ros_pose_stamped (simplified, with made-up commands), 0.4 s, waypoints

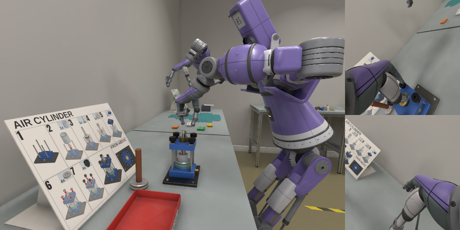R 496 -80 339, 0 0 -100, 100 0 0, 96, tips 15 -12 123, 21 106 124, 4 106 125, -13 107 122. L 464 254 202, 0 1 -100, -82 58 1, 16, tips 16 -25 124, 15 -69 125, 7 -43 74, -10 -40 66. Base. Camera 505 1025 350, 2 -99 -16, -100 -2 0
right_pose: {position: {x: 0.4959, y: -0.0804, z: 0.3393}, orientation: {x: -0.707, y: -0.707, z: 0.000, w: 0.000}}
right_gripper: {position: 0.0960}
right_thumb: {thumb_x: 0.0149, thumb_y: -0.0120, thumb_z: 0.1231}
right_index: {index_x: 0.0211, index_y: 0.1057, index_z: 0.1242}
right_middle: {middle_x: 0.0039, middle_y: 0.1063, middle_z: 0.1253}
right_ring: {ring_x: -0.0126, ring_y: 0.1067, ring_z: 0.1216}
left_pose: {position: {x: 0.4640, y: 0.2537, z: 0.2018}, orientation: {x: -0.459, y: 0.888, z: 0.004, w: 0.000}}
left_gripper: {position: 0.0160}
left_thumb: {thumb_x: 0.0156, thumb_y: -0.0251, thumb_z: 0.1243}
left_index: {index_x: 0.0153, index_y: -0.0693, index_z: 0.1253}
left_middle: {middle_x: 0.0065, middle_y: -0.0429, middle_z: 0.0737}
left_ring: {ring_x: -0.0098, ring_y: -0.0404, ring_z: 0.0658}
base: {forward: 0.0000, left: 0.0000, turn_left: 0.000}

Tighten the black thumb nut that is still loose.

right_pose: {position: {x: 0.4960, y: -0.0805, z: 0.3392}, orientation: {x: -0.707, y: -0.707, z: 0.000, w: 0.000}}
left_pose: {position: {x: 0.4438, y: 0.2563, z: 0.1930}, orientation: {x: -0.747, y: 0.665, z: 0.000, w: -0.001}}
left_thumb: {thumb_x: 0.0161, thumb_y: -0.0255, thumb_z: 0.1243}
left_index: {index_x: 0.0152, index_y: -0.0686, index_z: 0.1252}
left_middle: {middle_x: 0.0065, middle_y: -0.0430, middle_z: 0.0739}
left_ring: {ring_x: -0.0098, ring_y: -0.0409, ring_z: 0.0653}
base: {forward: -0.0001, left: 0.0001, turn_left: 0.000}
